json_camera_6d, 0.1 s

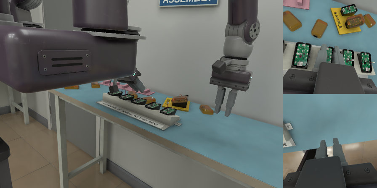R 241 47 540, -9 95 30, 79 25 -56, 18. L -8 -24 772, 50 51 70, 76 13 -64, 18. Base. Camera 302, 8 -95 -30
{"right": {"position": [0.241, 0.047, 0.540], "rotation": [0.605, -0.184, 0.775, 0.791, 0.248, -0.559], "gripper": 0.018}, "left": {"position": [-0.008, -0.024, 0.772], "rotation": [0.419, -0.849, 0.323, 0.757, 0.130, -0.641], "gripper": 0.018}, "base": [0.000, 0.000, 0.000]}

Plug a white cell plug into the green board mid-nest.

{"right": {"position": [0.241, 0.048, 0.540], "rotation": [0.605, -0.185, 0.775, 0.791, 0.248, -0.558], "gripper": 0.018}, "left": {"position": [-0.010, -0.015, 0.771], "rotation": [0.370, -0.915, 0.162, 0.779, 0.211, -0.590], "gripper": 0.018}, "base": [0.000, 0.000, 0.000]}
